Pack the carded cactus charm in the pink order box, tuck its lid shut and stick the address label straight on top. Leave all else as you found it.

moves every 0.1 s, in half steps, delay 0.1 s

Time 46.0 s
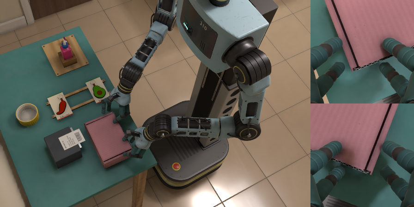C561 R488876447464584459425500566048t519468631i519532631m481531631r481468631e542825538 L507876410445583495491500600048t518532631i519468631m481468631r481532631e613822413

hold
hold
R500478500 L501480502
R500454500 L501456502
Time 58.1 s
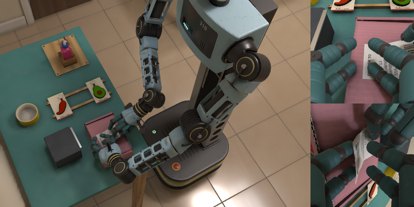C561 R492870425433566466442425470014t519484631i519514630m481514631r481485630e524822519 L478871414453548574586505551013t518515631i519485631m481485631r481515631e563805402

R507502503511484480500t500499500i500499500m500497499r500499500
R508502504511484480500t500506498i500493498m500492498r500508498
R508502501512486482500t500510496i500488495m500486495r500514495
R508502501512488482500t500510496i500487494m500486494r500515495
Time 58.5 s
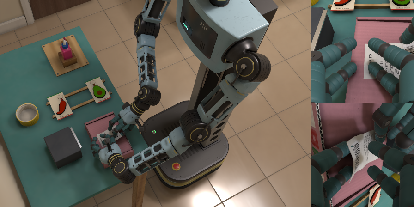C561 R493871425443574464438433460016t518482631i519514631m481513630r481482630e521821521 L478870414453548574586505551013t518515631i519485631m481485631r481516631e563805402

R508500501510494483500t500504498i500494497m500494497r500506498 Lr500501501
R507498503508500487500t501501500i500500501m500498500r500500501
R507498503508504487500t501499501i500502502m500500501r500497502
R507498503506504488500t501498501i500503502m500501501r500496502
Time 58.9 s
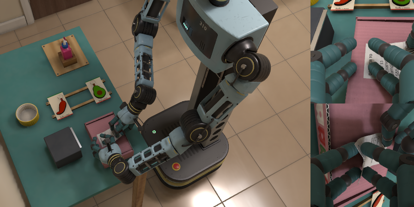C561 R493872426452581467433441454001t518489629i519506627m481506628r481491628e520820520 L478870414454548574586505551013t518515631i519485631m481485631r481516632e563805402

R507498503506506488500t500497501i500503502m500502501
R505498504506506488500t500499501m500501501 Lr500500501
R505500504507506490500t500499501m500502501r499498501 Lr500499500
R505500504507506490500i500501501r499498501
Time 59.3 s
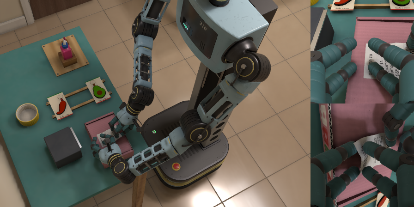C561 R494872426456585472428448454005t518488630i519509630m481508629r481489630e520820518 L478870414454548574586505551013t518515631i519485631m481485631r481516632e563805402

R505500504506506491500m500501501r499498501
R503498505506506491500r500499500
R503500505506506491500
R505498504504506492500
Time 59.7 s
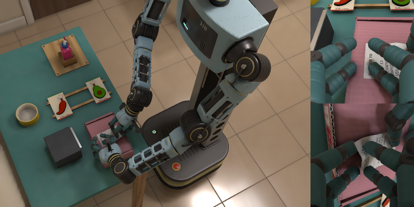C561 R494872426460589476424454454006t518488631i519510631m481509630r481489630e521820515 L478870414453548574586505551013t518515631i519485631m481485631r481516631e563805402

Rt500496500i500506500m500507500r500496500 Lr500499500
Lr500499500
hold
hold
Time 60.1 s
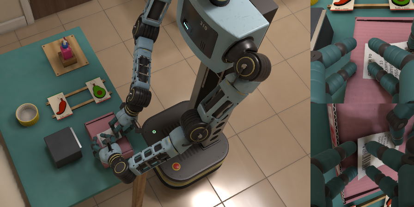C561 R495872426463590479421457456013t519485631i519514631m481514631r481486630e521819514 L478871414453548574586505551013t518515631i519485631m481485631r481515631e563805402

hold
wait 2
R498502501
hold
hold
